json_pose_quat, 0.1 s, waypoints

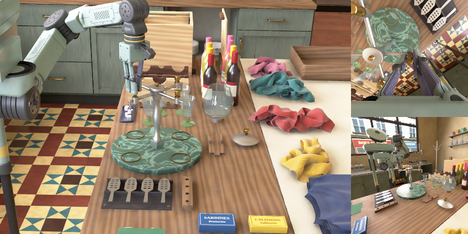R 572 108 268, 0 0 -100, -71 -70 0, 16. Base. Camera 708 -1403 858, 0 91 -42, 100 1 2
{"arm": {"position": [0.572, 0.108, 0.268], "rotation": [0.001, 0.923, -0.385, -0.002], "gripper": 0.016}, "base": [0.000, 0.000, 0.000]}

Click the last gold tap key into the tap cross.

{"arm": {"position": [0.572, 0.108, 0.251], "rotation": [-0.002, 0.923, -0.385, 0.001], "gripper": 0.000}, "base": [0.000, -0.001, 0.000]}
